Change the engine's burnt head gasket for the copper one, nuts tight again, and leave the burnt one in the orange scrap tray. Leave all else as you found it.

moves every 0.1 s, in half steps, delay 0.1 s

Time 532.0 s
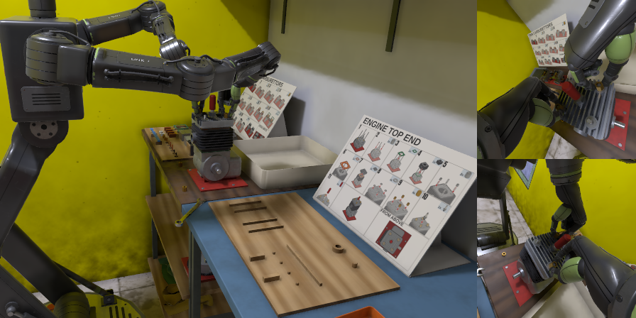C521 R497582566492600501425493566000t515536624i516560625m506543573r490540565l479539559e477548490 L474585575508600503455506411001t515465624i516442625m506457572r490460564l479461557e428514618

R497498497500594500500t502513496i502488496m500500497r500500497l501500497e502520390 L497498501500588500500t501488496m500500497r500500497
R497498497500596500500m500500497r500500497 L497498501500588500500m500500497l500500498
R497498497501592498500m500500497l501501498 L497498501501584498500m500500497r500500497l500500498e441504574
R496498499503586499500m500500497r500500497l500500498 L497498501499580497500
R496498499502582501500e494498464 L497498501499576497500m500500497r500499497l500499498
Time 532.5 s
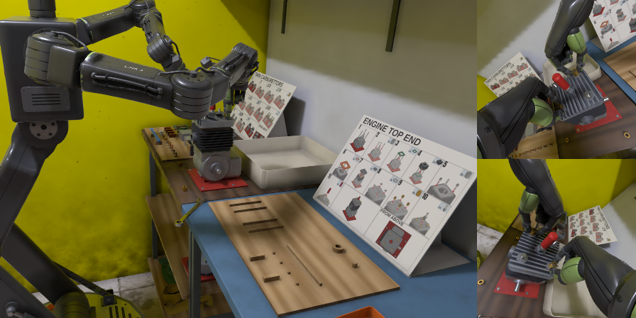C521 R496582565496600507501493600000t514537624i516560625m507544568r490540561l479540555e476549466 L474585575508600496404507471001t515465624i516442625m506456568r490460560l479460554e413513637

R494500500500582500500t503512496m500500497r500501497l500500498e493528491 L497498501500576494500
R496500500500580500500e493544514 L496498500499576491500m500500497r500499498l500499498e449504539
R497498501502570501500m500500497r500501498l500501498 L496498500496564492500
R497498501500558500500 L496498499496552494500t500489497m500499498r500499499l500499499
R497498501498552499500 L496500499498548495500e489466494
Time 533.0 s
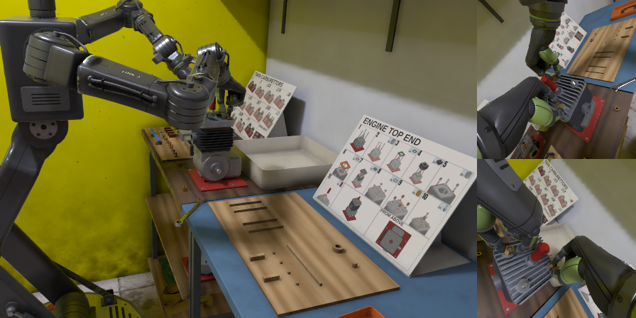C521 R496582565501600510566492575000t515536624i516559625m507544564r490541557l479540552e475555468 L473585575510599490408513536000t516464623i516441625m506456564r490459557l478459552e402513646

R498498499500550500500m500501499r499501499l500501499 L497500501498546495500
R498498499500542500500 L498498499497538497500t500491497i502515495m500499499r499499499e499492497
R497498501498536499500 L499498497497532497500
R497498501498534499500r500502499l500501500 L496500499499532497500e495578530
R497498501500524500500 L496500499499526497500
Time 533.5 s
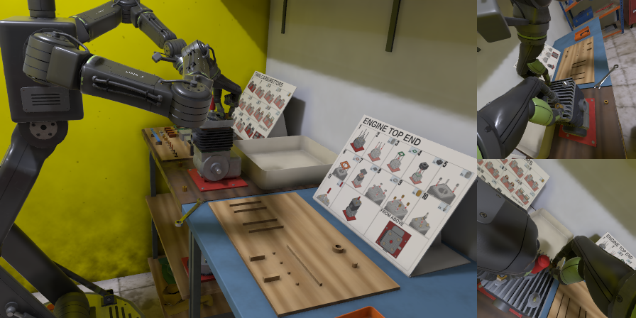C521 R496582565505600508590492543001t514536624i516559625m507545563r490542556l478541551e476556476 L474585575508598484427517566001t516464624i516441626m506455563r490458556l478458551e400516648

hold
hold
Rt505512496i501490496 Li502514495
R500494500t502506499i500495499 L494496498t500496499i501507498
R501486498t499500500i500501500 L494490498t501500500i500499500
